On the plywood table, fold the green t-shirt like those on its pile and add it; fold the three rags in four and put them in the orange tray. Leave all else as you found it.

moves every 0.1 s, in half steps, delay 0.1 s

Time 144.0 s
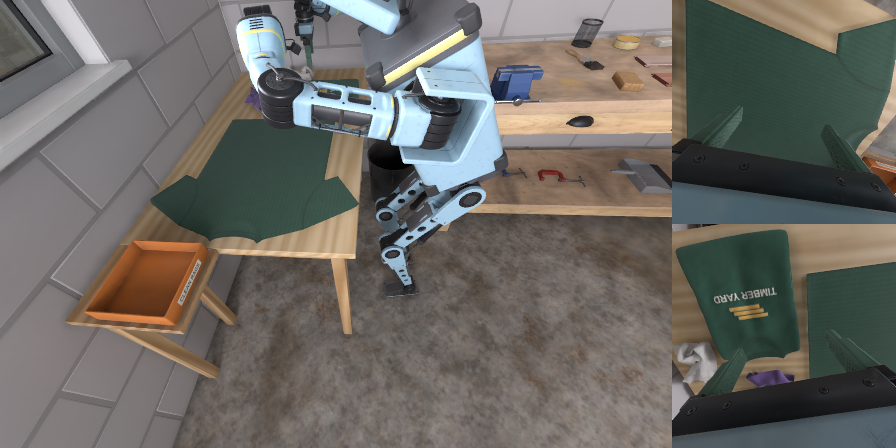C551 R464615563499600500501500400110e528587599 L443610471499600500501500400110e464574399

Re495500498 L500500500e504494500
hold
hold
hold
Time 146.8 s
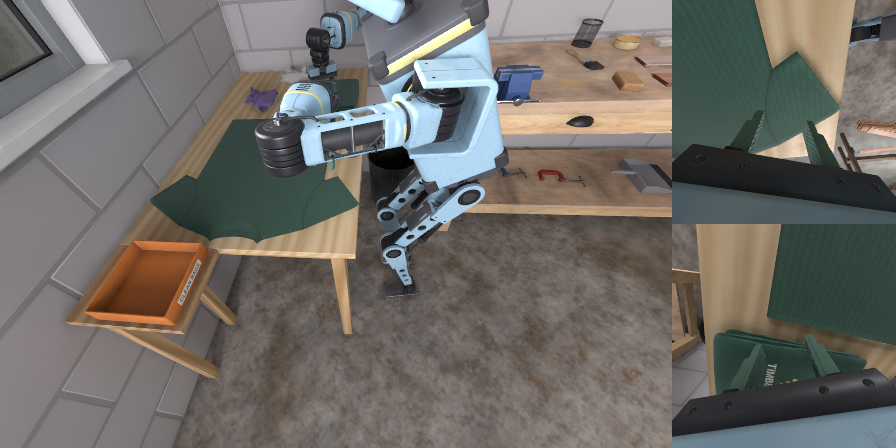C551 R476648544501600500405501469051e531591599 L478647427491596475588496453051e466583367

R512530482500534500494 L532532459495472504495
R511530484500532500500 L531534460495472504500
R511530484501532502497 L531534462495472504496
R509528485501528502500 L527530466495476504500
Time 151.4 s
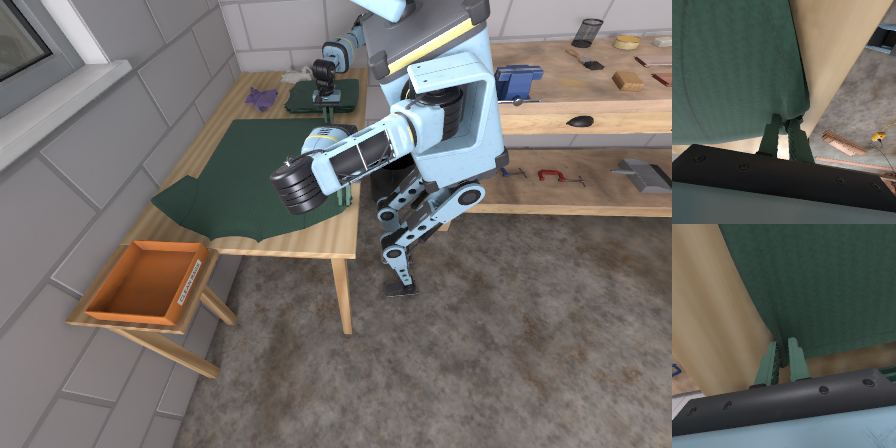C551 R478671536500600500401500512014e525602596 L492670407495594466599501488014e472598355

R492506501500502500493 L491506500500500500493
R492506501 L491504500
R492506501 L491506500
hold
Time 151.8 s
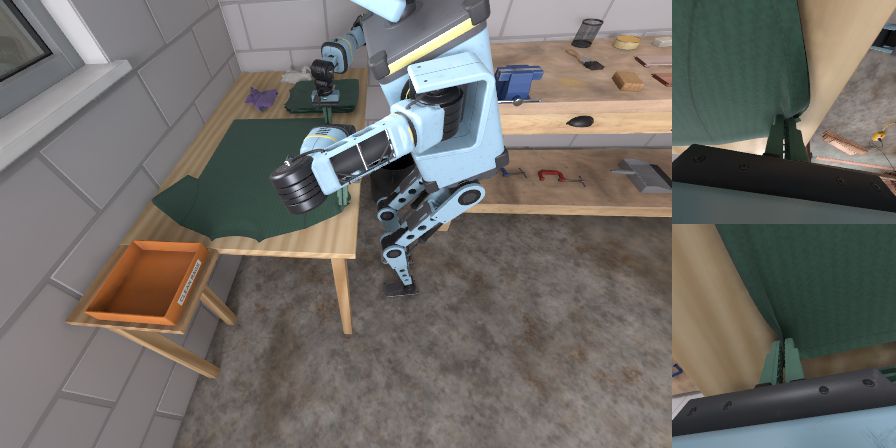C551 R477671536500600500401500512005e525602596 L491670407495594466599500488004e472598355

hold
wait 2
R495498502 L491492500502500499500
R492488501499500498500 L485476500504500500500
R488476503500500496500 L479458503506500499500
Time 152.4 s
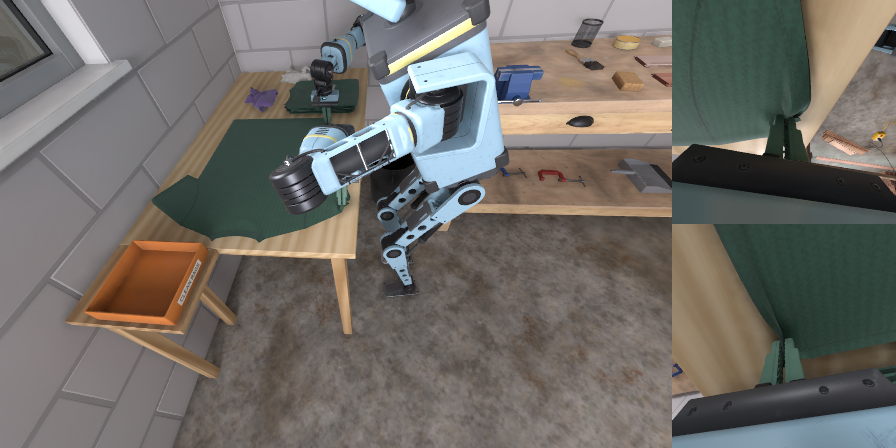C551 R477671536500600500401500512005e525602596 L490669407496594466599500488004e472597354

R487468501500500496500 L476446504508500499500
R487466501500500496500 L470444502508500499500
R487468501500500496500 L467448504508500499500
R486472502499500494500 L462450504509500500500
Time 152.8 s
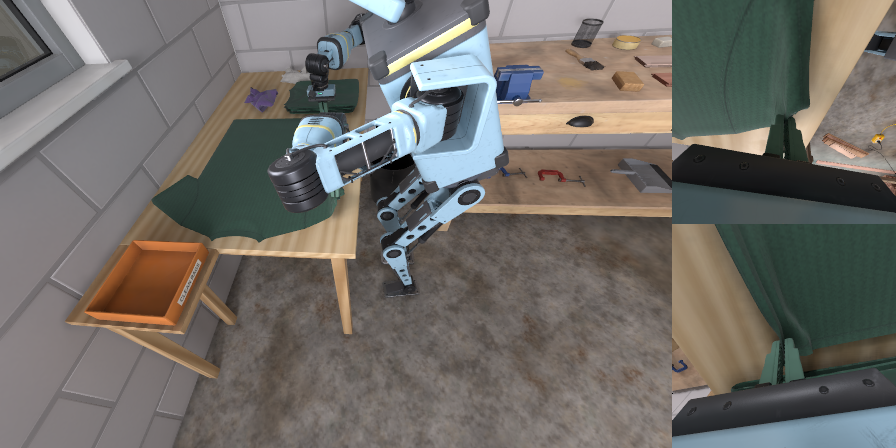C551 R474665536503600500401503512005e523602595 L485659408496596472599500488004e474590349

R482476504499500494500 L458452503509500500500e513464479
R481478502499500492500 L456456504508500499500e511468484
R481480502499500492500 L452460506506500499500e507474490
R481484502499500492500 L450462507506500499500e505478496
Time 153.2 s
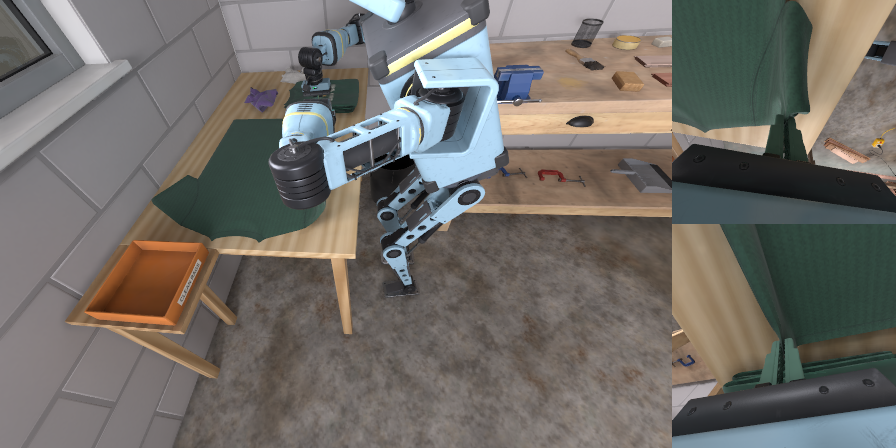C551 R470659537508600499401508512005e519602594 L476648409497598478599500488004e477583345

R482486504499500492500 L448464506506500499500
R482486504500500489500 L448464506506500499500
R481486502500500489500 L446468506506500499500
R481488502499500492500 L443470505506500499500
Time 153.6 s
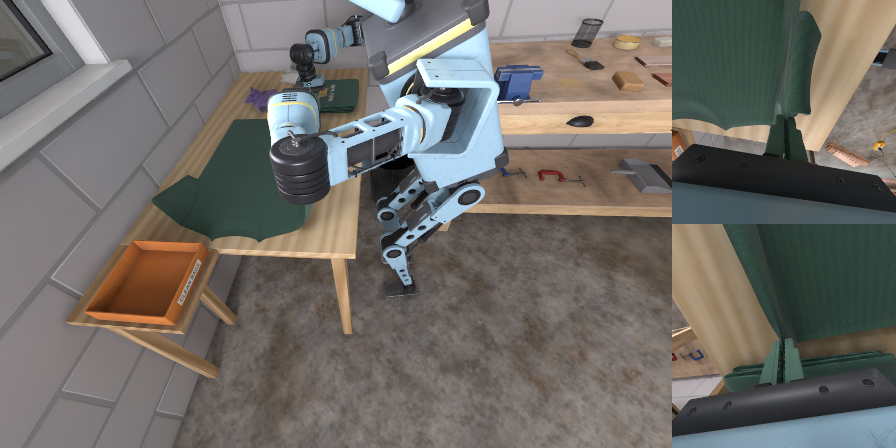C551 R466656537515599498402515512005e515603592 L465640410498599483599500488004e478579344

R479490503499500492500e478498490 L443474505506500499500
R479492503500500491500 L441478506506500499500
R479494503500500489500 L440484507506500499500
R477496503498500490500 L438492508507500501500
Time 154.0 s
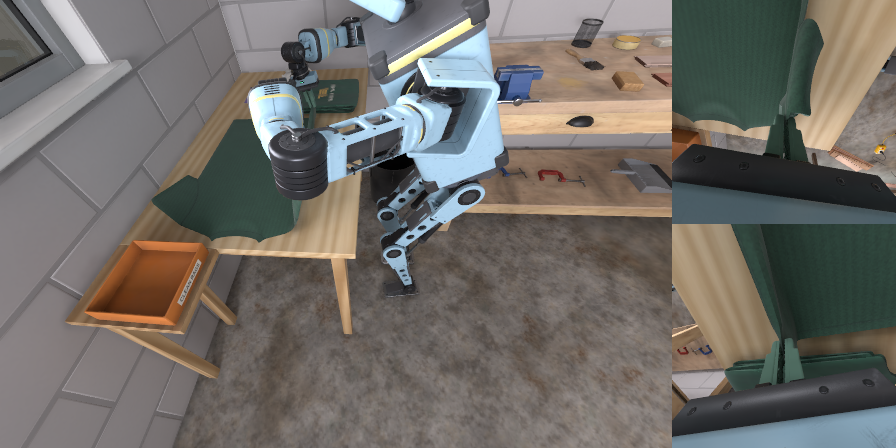C551 R462653538521598497403521512005e509603590 L453634412499599488599500488004e477577345

R475498502497500488500 L438498508507500501500
R473502503498500486500e468500481 L437506506506500499500
R475506502500500485500e465492480 L438514508504500500500e486504522
R473506503498500486500e465488480 L440520507504500500500
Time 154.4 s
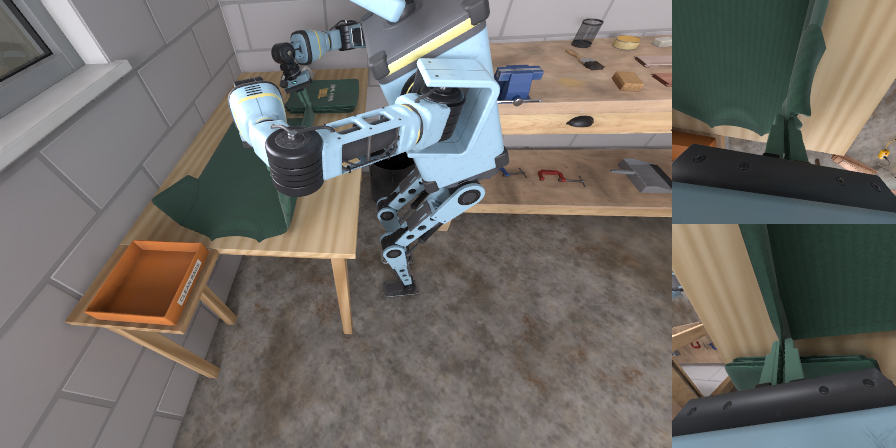C551 R457653538530595496406531511005e503604586 L439633413499600493599500488004e475578349

R473508503498500486500e467488480 L441524506504500500500
R475510502499500487500e466490478 L443530505504500500500
R475512502498500486500e465490476 L446532506504500500500
R476514504498500486500e465490474 L446534506505500502500
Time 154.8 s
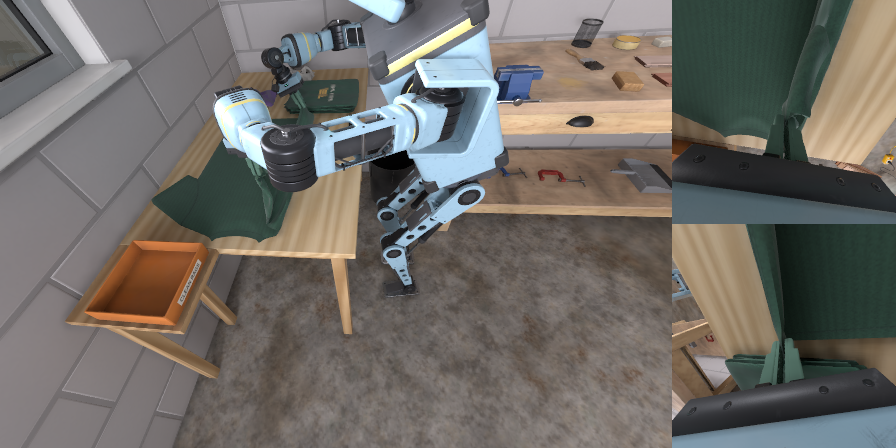C551 R451655539540591495409541511005e496602582 L426638415500600496599500488004e471581354

R476514504498500486500e466490471 L448534506505500502500
R477514502498500486500e464490468 L450536507504500500500
R477516502499500487500e463492466 L452542506
R477520503499500487500e465494465 L454546505
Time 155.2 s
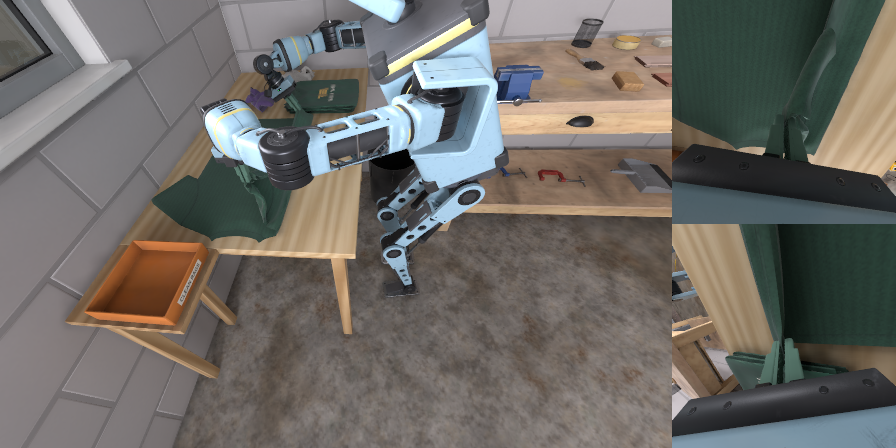C551 R446658540551586493415551510005e488600575 L415645416500600500599500488004e468585361

R479520503500500489500e467494464 L458546503
R479522503500500489500e468496462 L460550504
R481524502498500490500e470500461 L465552505
R483522501499500492500 L471548504
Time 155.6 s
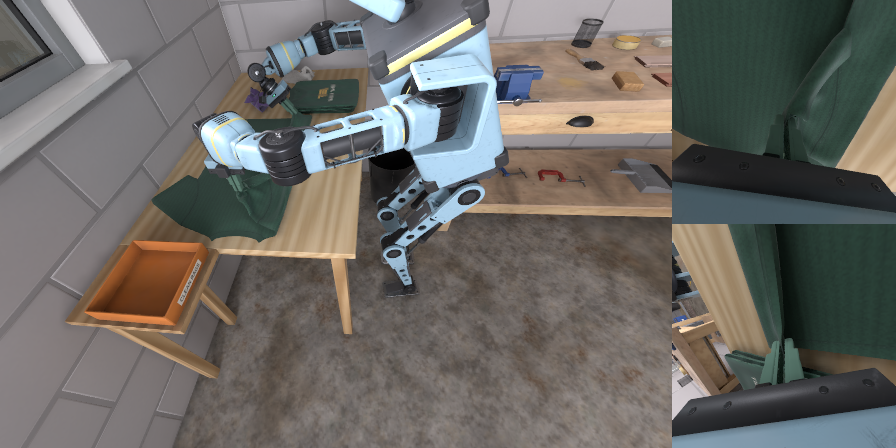C551 R441662540558581493420559510005e481599567 L406656417500600500599500488004e466591370

R486516502499500492500 L476538504
R492516501499500494500 L484530503
R494512501500500496500 L489522500
L494512501
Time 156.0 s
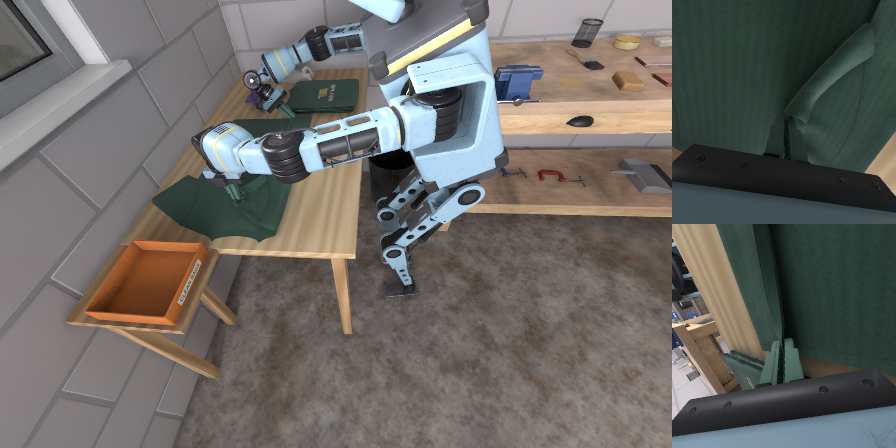C551 R438666541563577492423564509005e476601560 L400665418500600500599500488004e465596378

hold
hold
hold
hold
hold
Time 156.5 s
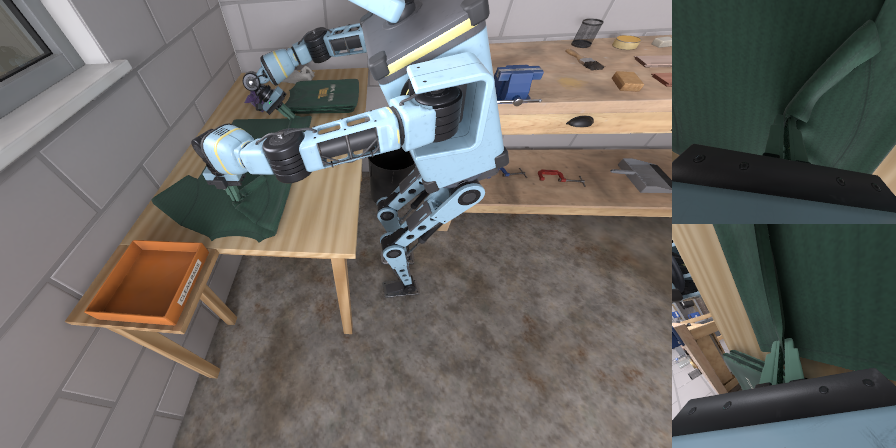C551 R438667541564577492424564509005e475602559 L400666418500600500599500488004e465597379

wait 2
R500500500500500500504 L500500500500500500508
R500500500500500500511 L498502501500500500520
hold
R498500501500500500508 L499502503500500500514
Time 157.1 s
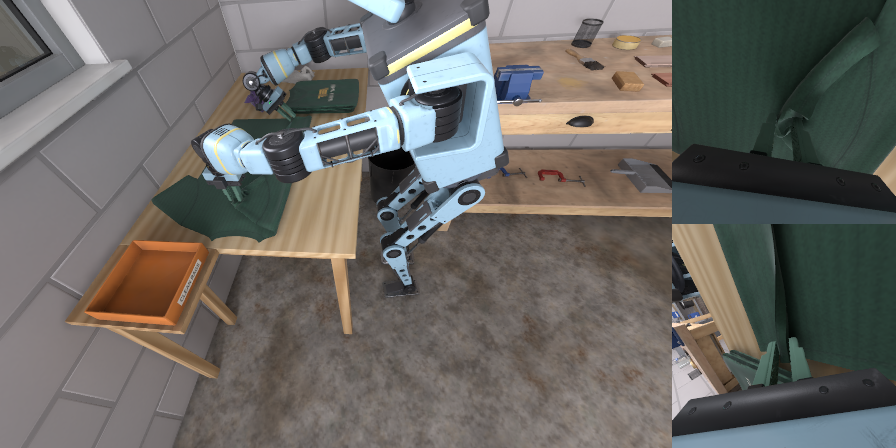C551 R438667541564577492424564509016e475602559 L399666418500600500599500488024e465597379

R498498501
L499502503
hold
hold
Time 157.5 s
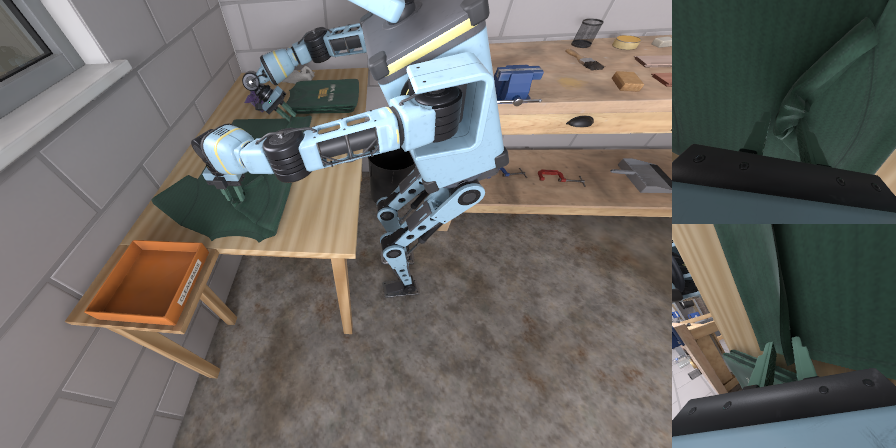C551 R437666541564577492424564509024e475601558 L399667418500600500599500488036e465597380

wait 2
R494498501501500502500 L487500506501500506500
R486496502501500506503 L472500510501500513500
R473490503500500511500 L458500514502500519500
R465482505502500514500 L448500516502500523500
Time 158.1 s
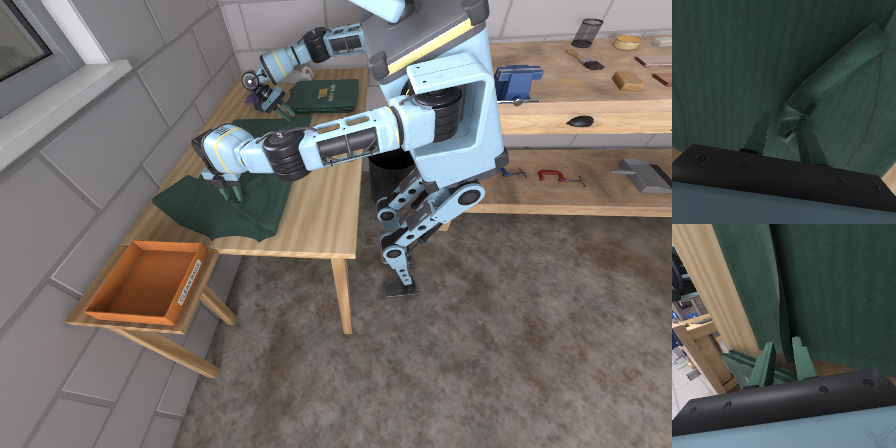C551 R436666541562578492423563510027e475601558 L396667419495600501599505488036e464598381

R462476504503500523500 L448498516502500525500
R462472504503500531505 L457494512504500524500
R463470505504500533500 L471490508503504521500
R465470505504500533503 L481484506498510516500
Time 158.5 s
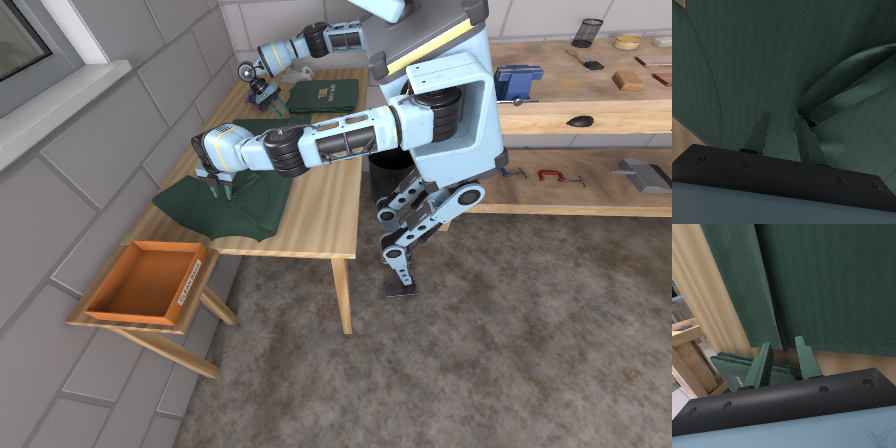C551 R428661542549587494413549511032e476596561 L386666423478598503597522489036e464598384

R466472502504500533500 L486476502496512511500
R467472504504500533500 L488468499497514508503
R467472504504500533500 L492458501496516506500
R469474505503500531504 L494452501496516506500
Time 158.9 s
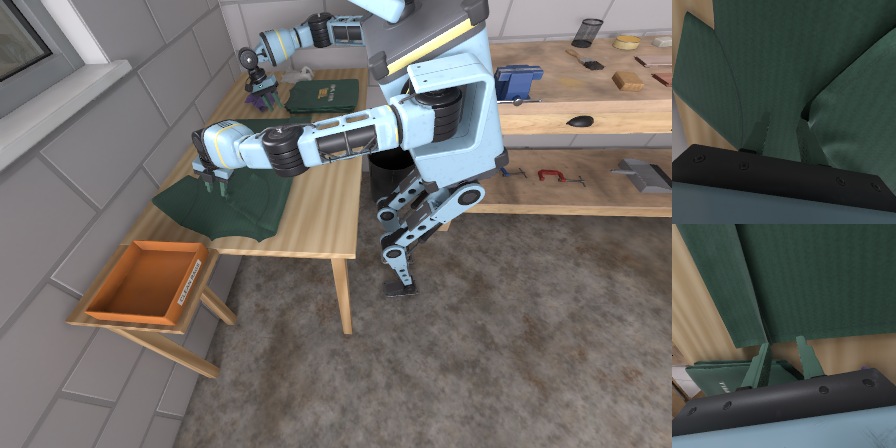C551 R420655543526597497404526512035e480591568 L382661423469595503593531480039e464596382

R473478503503500527500 L496452502495514504500
R479484503503500523500 L499460498497512503500
R486486502503500516500 L498468501499508503500
R490492502500500511500 L499480498498506501500
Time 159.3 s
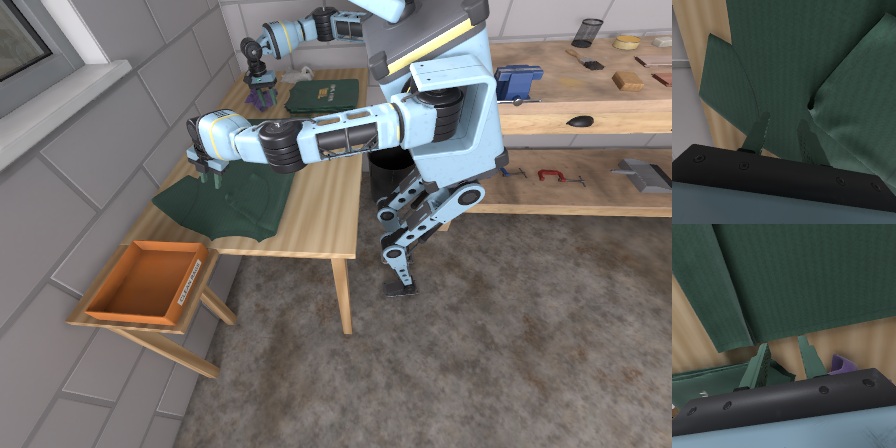C551 R415650543505600499401505512039e484588573 L382651423466594504589533469039e464590379

R494496501 L500488500
hold
hold
hold
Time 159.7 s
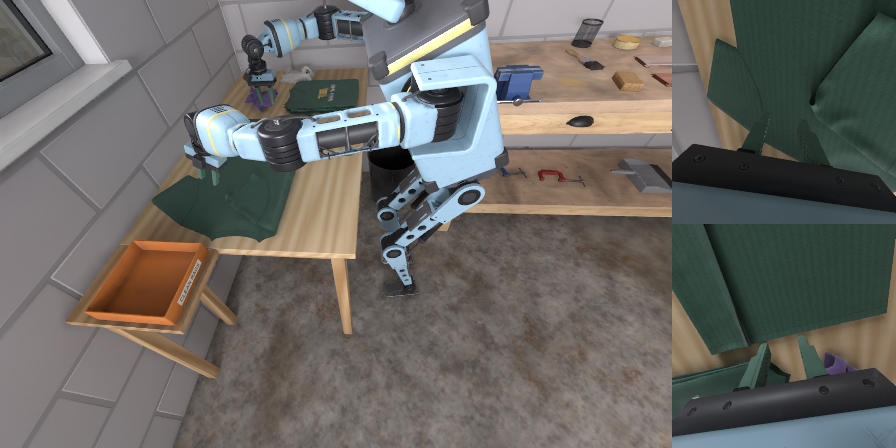C551 R413649544500600499401500512039e485588574 L382648423466594504588533467039e464589378

R500502496 L501500493504494500500
R498502490 L502500486509486500500
R495504483500498500500 L505500476513480499500
R495504478500496500500 L505500472516476497500
R495504478 L506498469519474498500
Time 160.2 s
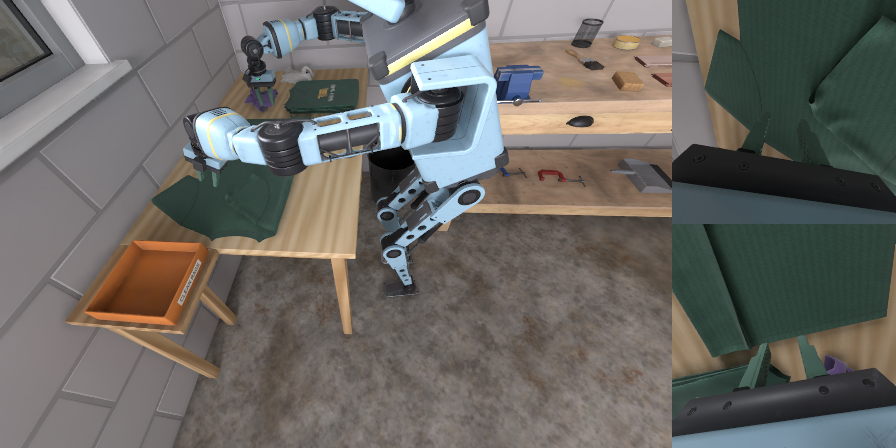C551 R413649541500600499401500511039e484588573 L382648421466594506591535477039e465589374

R495504478500498500500 L507498471519474498500
R495504478500498500500 L507498471518474496500
R493504479500496500500 L507498471518472496500
R493504479e490494487 L506498469519472498500
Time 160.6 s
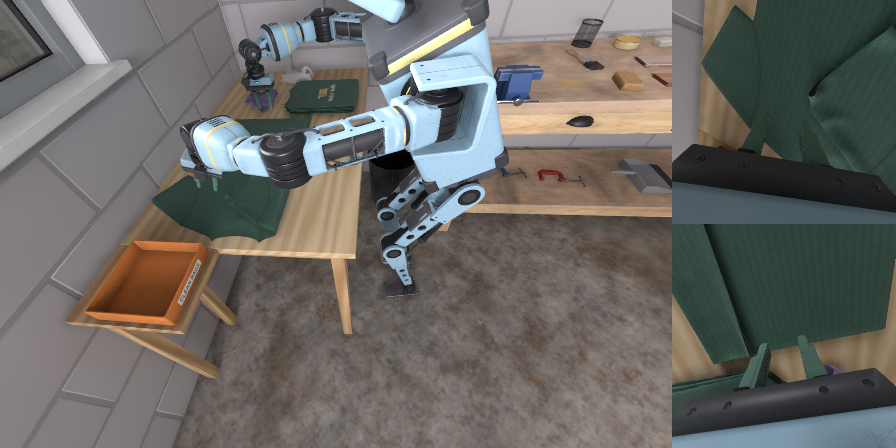C551 R412650537500600499400501509039e482589570 L384648414466593513594535500039e467590366

R495504478501498502500 L506498469519474498500
R494502476501498502500 L506498469519474498500
R496504476500496500500 L507498471519474498500
R495504478 L507498471518474496500
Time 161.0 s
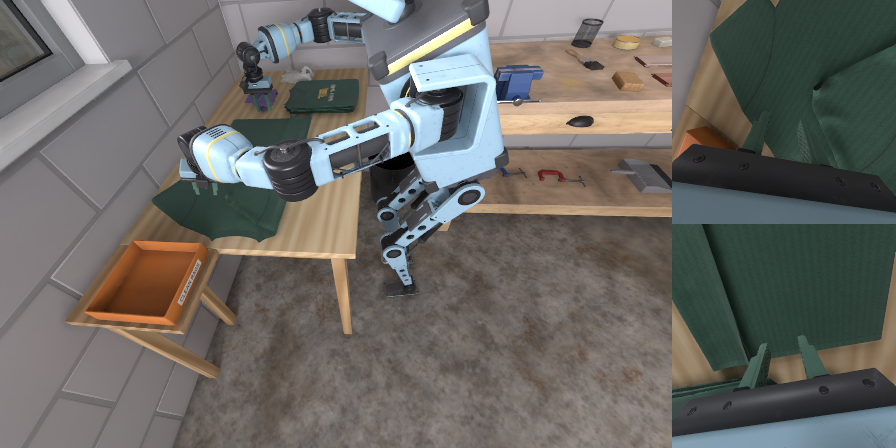C551 R410651532500600500400500507039e479588567 L385647407464591518592532524039e470591357

R495504478500498500500 L507498471518474496500
R495504478500496500500 L506500469519474498500
R493504479 L506500469519474498500
R493504479500498500500 L506498469519474498500
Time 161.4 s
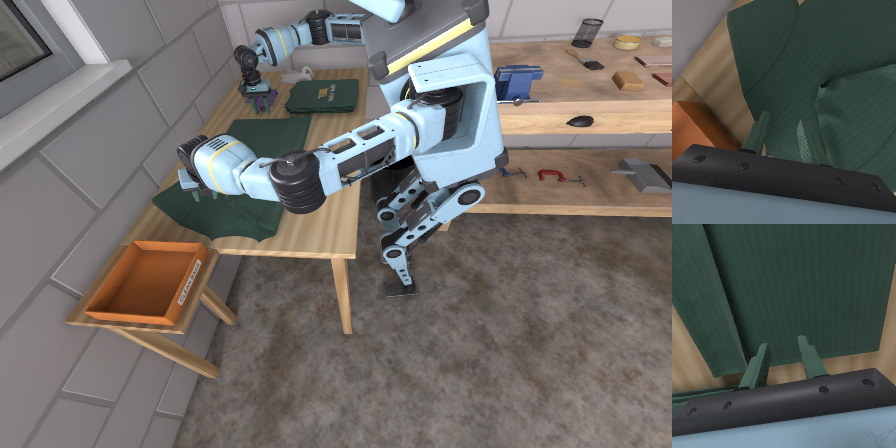C551 R409652527500600500400500505039e477589564 L386647401461589524586525545039e474593350

R494504476500498500500 L506496469518474496500
R495504478500496500500 L506498469518474496500
R495504478 L507498471519474498500e520498471
R495504478500498500500 L507498471519474498500
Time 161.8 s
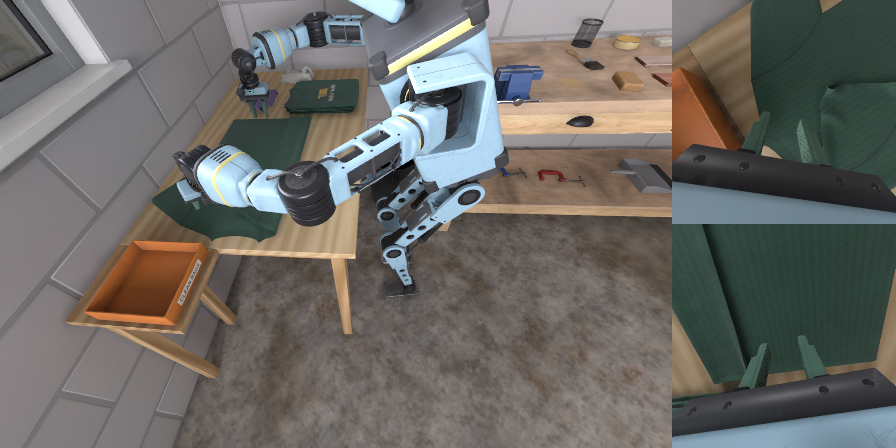C551 R408653522500600500400500503039e475589561 L388646394458586528575516564039e479594343

R495504478500498500500 L505496472519474498500
R496504480 L506500473516476497500
R495502485500498500500 L505500476513480499500
R495502489 L504500483508486499500
